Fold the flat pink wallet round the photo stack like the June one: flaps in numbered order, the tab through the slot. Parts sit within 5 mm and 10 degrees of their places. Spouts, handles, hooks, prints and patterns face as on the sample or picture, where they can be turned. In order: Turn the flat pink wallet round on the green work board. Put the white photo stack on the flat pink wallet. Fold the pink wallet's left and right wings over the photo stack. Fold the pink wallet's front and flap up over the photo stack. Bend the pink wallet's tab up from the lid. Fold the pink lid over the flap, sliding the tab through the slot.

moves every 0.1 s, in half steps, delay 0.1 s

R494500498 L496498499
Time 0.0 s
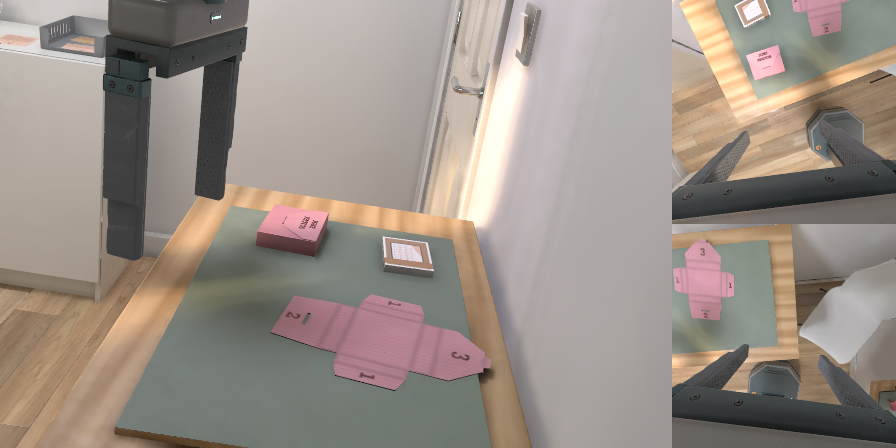C522 R476563394500600500471500404128e398528384 L456556526500600500471500404128e383511564

B502503498
B507510494
B515519487
B523529481
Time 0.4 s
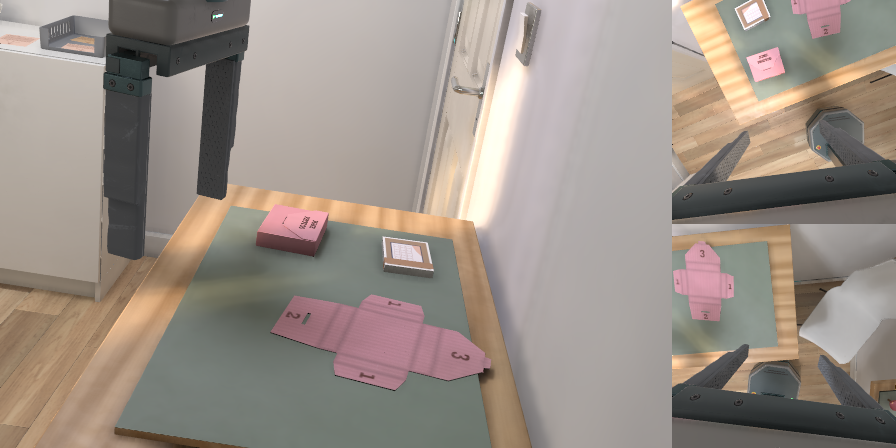C522 R477562393500600500470500405128e399528385 L459555526500600500470500405128e385511565

B530537475
B535544471
B539548467
B541551465
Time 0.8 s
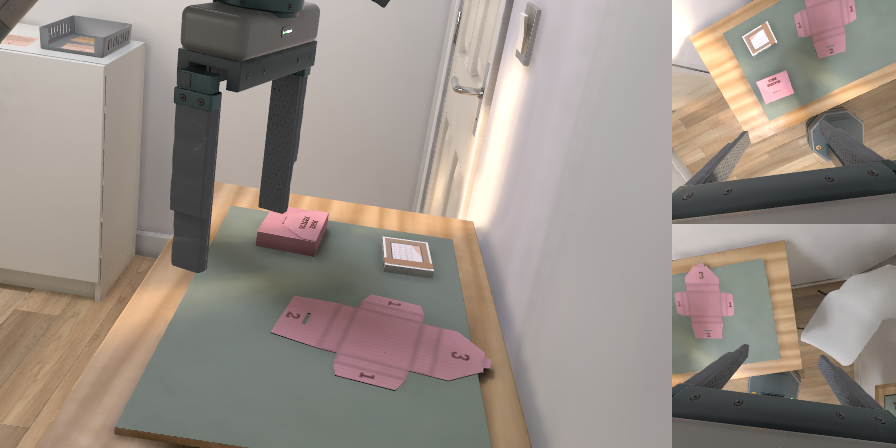C522 R491563393500600500463500407128e411529390 L483556526500600500463500407128e409511569

B541551465
L497496497 B540550466
B538547468
B535543471
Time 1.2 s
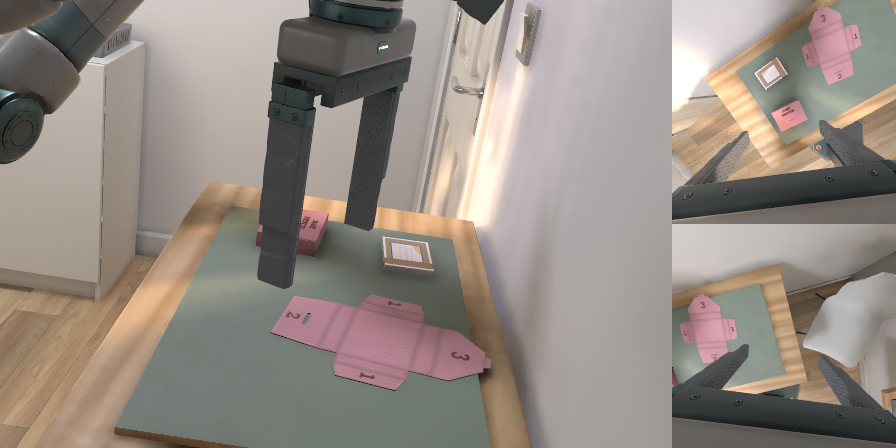C522 R508563389500600500453500412128e427528394 L513556523500600500454500411128e444511573

B529536475
B522528480
B515519487
B508510494
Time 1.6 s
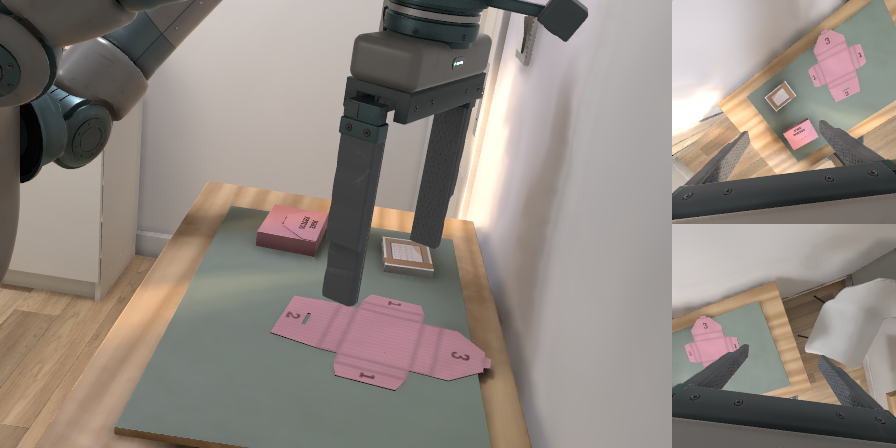C522 R519563386500600500447500415128e439528396 L533556519499600500448500415128e470511574

hold
hold
hold
hold
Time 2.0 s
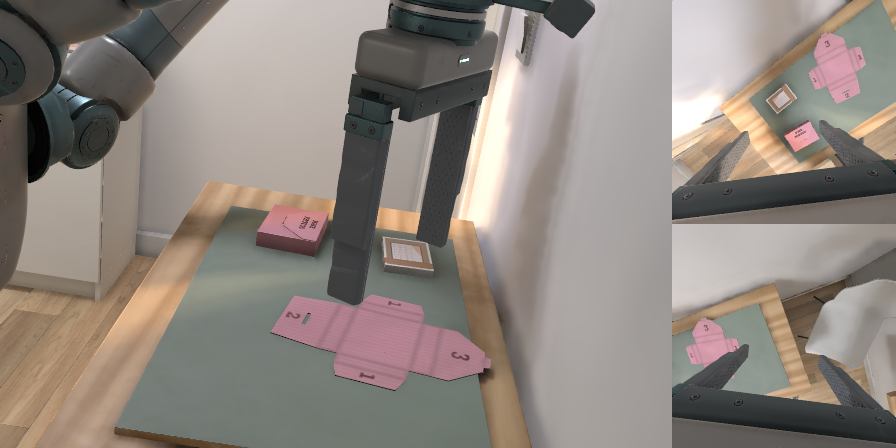C522 R519562385500600500447500415128e441528396 L534555518500600500447500415128e474510574

hold
hold
hold
hold
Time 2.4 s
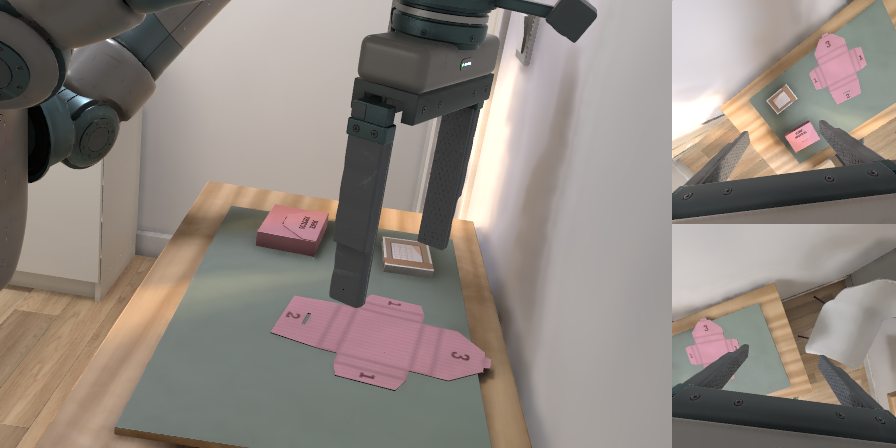C522 R520563386500600500447500415128e442528397 L535556518500600500447500415128e474511574

R492510518500520500500 L499510497500510500500
R491522539500544500500e477472480 L503526497500520500500
R491532565500568500500e469466479 L506542496500530500500
R492534575501580498500 L506546494500534500500
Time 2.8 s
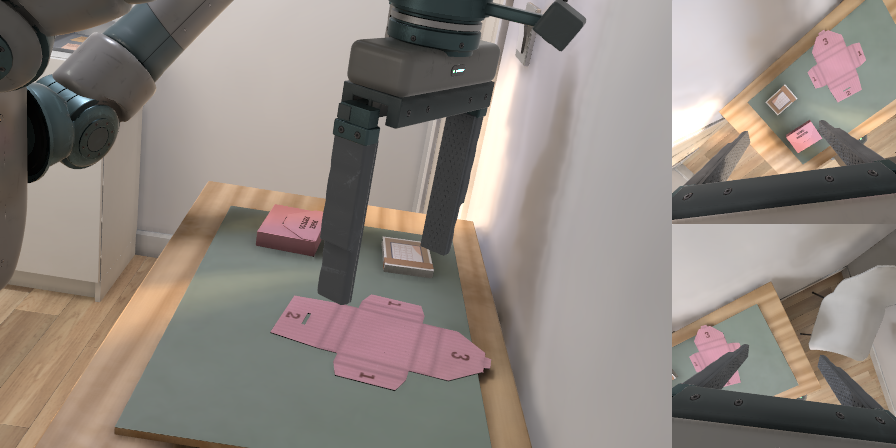C522 R519565389499600500434499424128e439525395 L535559518500600500441500419128e475512574

R493526559501562498500e489486494 L504532495500526500500
Re502506488 L501516498
Re511524480
R494500498502502501500e514530477 L497498497
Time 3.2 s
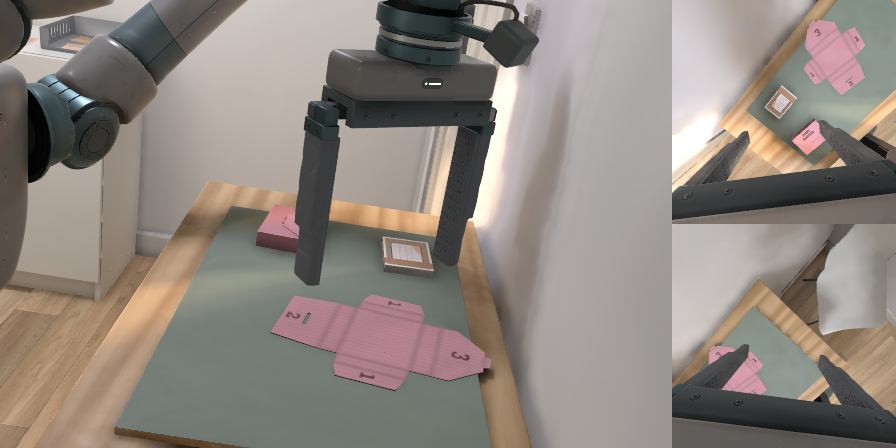C522 R519569399500600499414500450128e436521393 L537564518499600500431500428128e478515576

Re515532480
Re516532482
Re516534484
Re517534487
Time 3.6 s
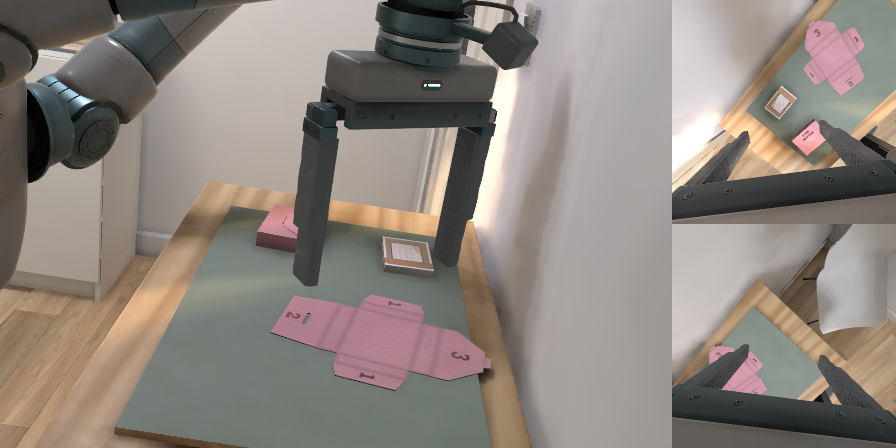C522 R519569399500600500413500450128e438526388 L537564517499600500431500428128e478515576

Re519536487
Re518536489
Re519536494
R496500501500502500500e518534496 L496498499500500500466
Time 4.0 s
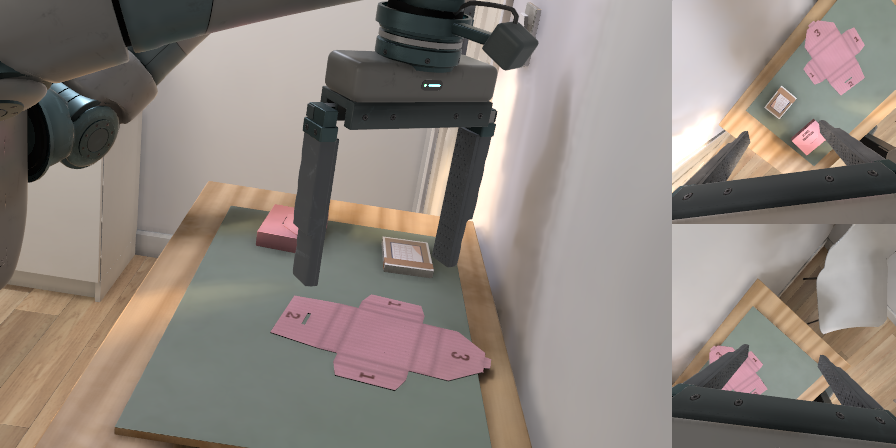C522 R519569398500600500413500450128e440532385 L537564517499600500431500428128e478515576

R494510523500526500500e513524498 L501514498500512500500
R492526554500560500500e508516501 L504538495501528498500
R492540580500588500500 L508562494501542498500
R492548592500600500500 L511572493498548499500
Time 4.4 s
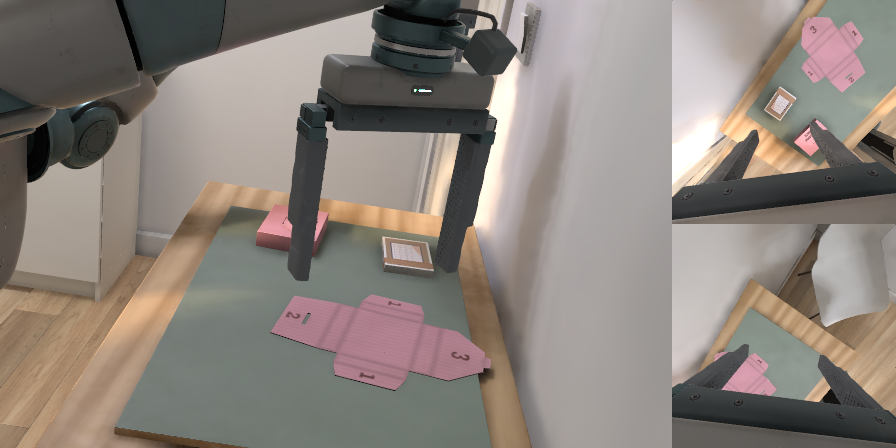C522 R518572404500600500405500469128e441534383 L537568517500600500424500435094e479517577

R493550597500604500500 L511576491498550499500
R491552596501608498500 L511578491500550500500
R491554598501610498500 L511580491500550500500
R491556598503610499500 L511580491500548500500
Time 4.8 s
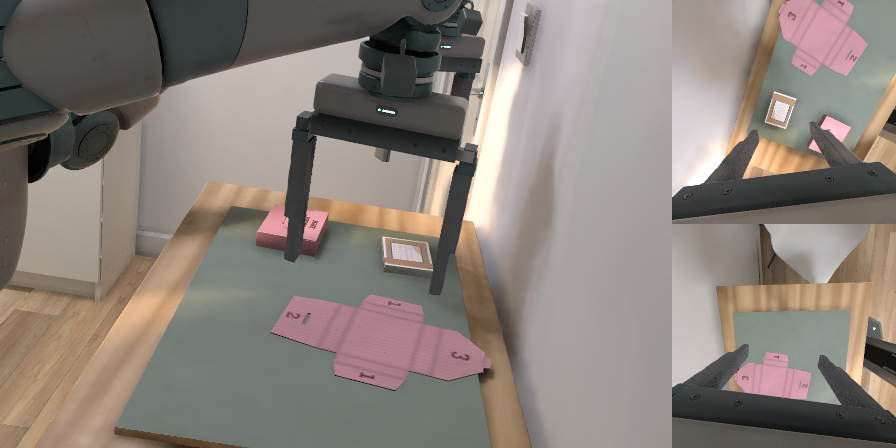C522 R518581421500600499405500532128e442536386 L540582516500600500408500461094e484524579

R490558600502610501500 L509580492499544497500
R490558600502610501500 L509580492499540497500
R491562598500610500500e516504552 L506574494498534499500
R492566599501610498500e517504556 L506568496500530500500
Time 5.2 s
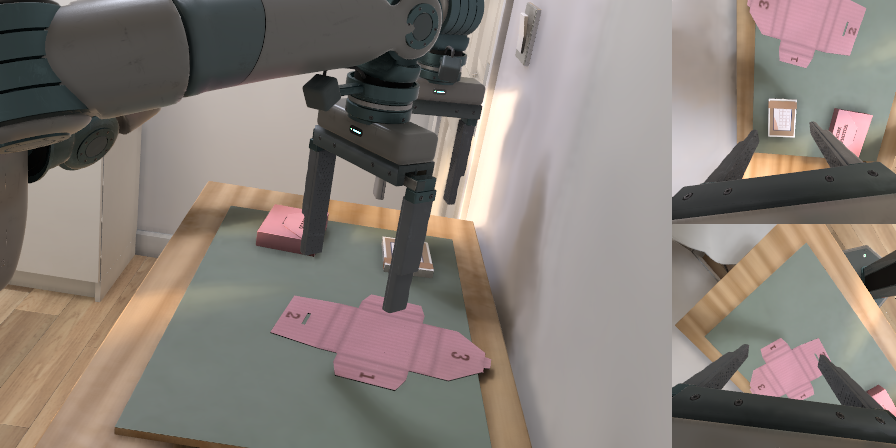C522 R516592438500600500445500584128e445537392 L542597514500600500401500486094e488531581

R492572592501606498500e517508556 L503560497500522500500
R492576586501596498500 L501552496501516498500
R494574570503578499500 L499542497500510500500
R494568549503554499500 L499532497
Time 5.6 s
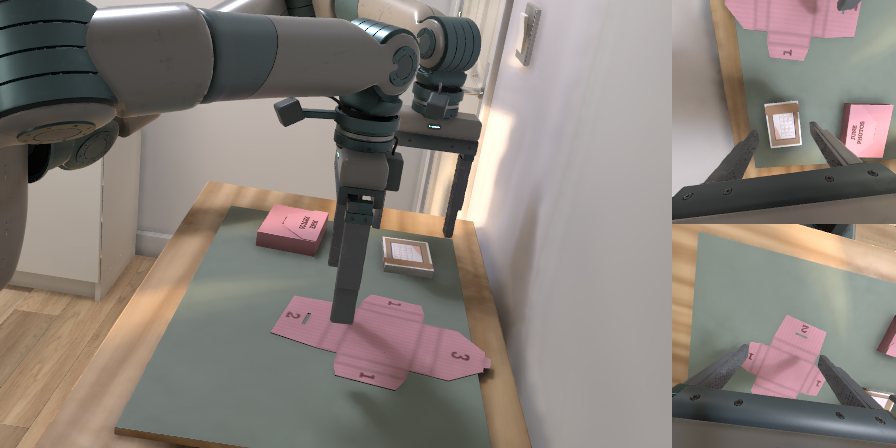C522 R516605454500600499504501600128e448537401 L543608514500600500400500500094e491537582

R496550526503532499500 L499522497500504500500
R496526511
L498502499
R496500501500500500500
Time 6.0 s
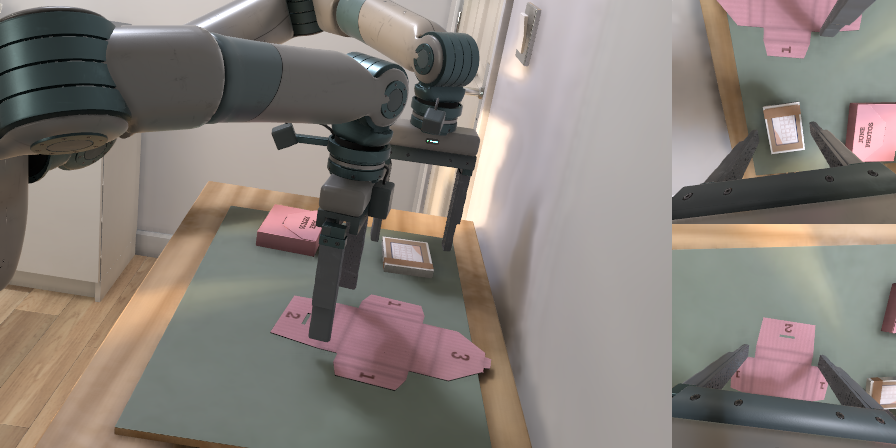C522 R515613459500600500523500597128e450540404 L543612514500600500400500502094e492538582

hold
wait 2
L496496499
R494496498 L494494498
hold
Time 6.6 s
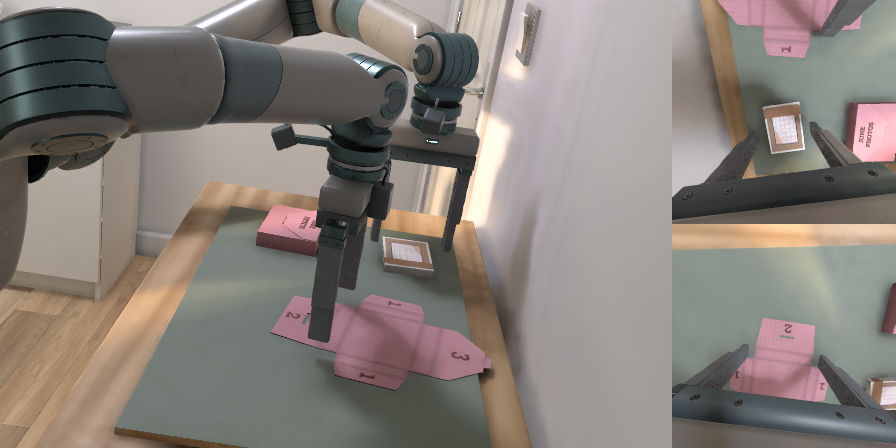C522 R515614459500600500523500597128e450540404 L543612514500600500400500502094e492539582

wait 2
R498496499
hold
R498500499 L498500499500500500496
R497512501 L497512501
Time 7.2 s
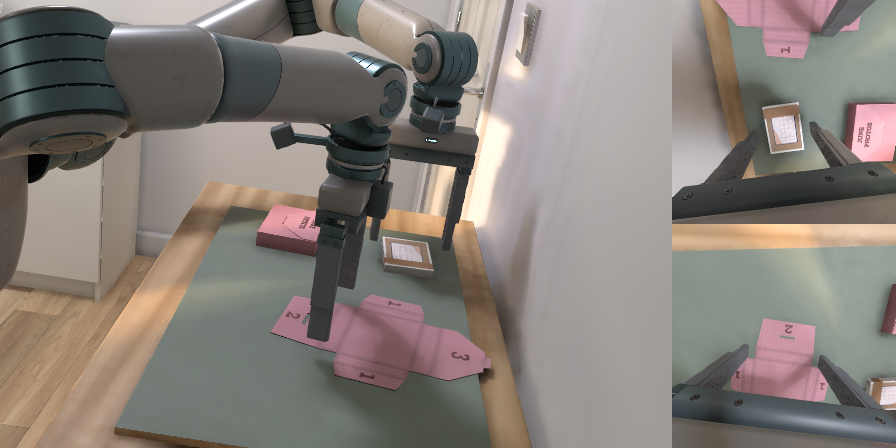C522 R515613459500600500523500597128e449540404 L543611514500600500400500502094e492538582

R499524502500502500500 L497524503500500500494
R499530502 L497532503
R500528500 L497528501500500500491
R498516499 L496518499
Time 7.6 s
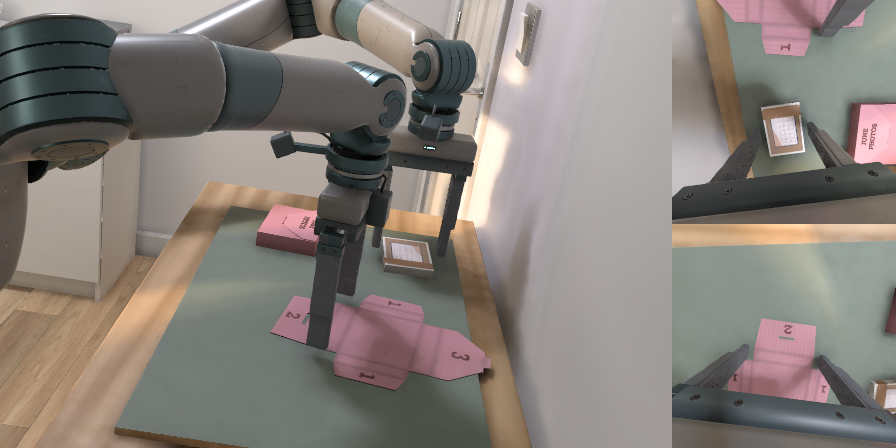C522 R515617460500600500524500597128e451542404 L543616514500600500400500502076e493540582

R496506499500500500486 L496506499500500500492
hold
hold
hold
